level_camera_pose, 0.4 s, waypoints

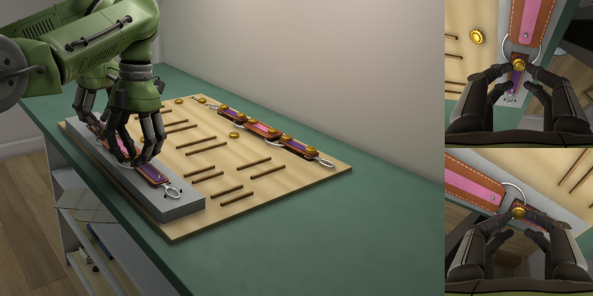R -161 372 738, -5 99 -11, 92 0 -40, 19, tips 18 -17 146, 18 18 147, -18 18 147, -18 -18 146. L -268 372 905, -9 99 8, -69 0 -73, 19, tips 18 17 147, 18 -17 146, -18 -17 147, -18 17 146. Base. Camera 442, 1 43 90, 100 -2 0
R460593435495599489592500460019t500500500i500500500m500500500r500500500 L433593476491599508431500427019t500500500i500500500m500500500r500500500 B500500500

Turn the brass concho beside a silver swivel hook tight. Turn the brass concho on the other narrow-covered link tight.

R461593434498599488599500487016i500498500m500495500r500504500 L432593475489599506454500411014t500498500i500499501m500505500r500496500
